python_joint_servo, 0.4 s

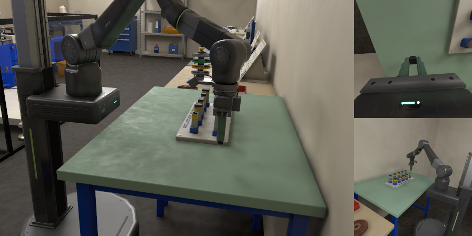R joints 26 63 49 0 68 -25, 643 -354 92, 0 0 -100, 1 100 0, 19. Torso joints 497. Base. Camera 664 -1194 431, -16 93 -33, 98 18 3
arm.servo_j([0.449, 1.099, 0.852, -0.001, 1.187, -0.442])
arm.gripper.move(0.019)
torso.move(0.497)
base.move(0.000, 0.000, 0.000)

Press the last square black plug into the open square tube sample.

arm.servo_j([0.354, 0.897, 1.170, 0.000, 1.075, -0.343])
arm.gripper.move(0.001)
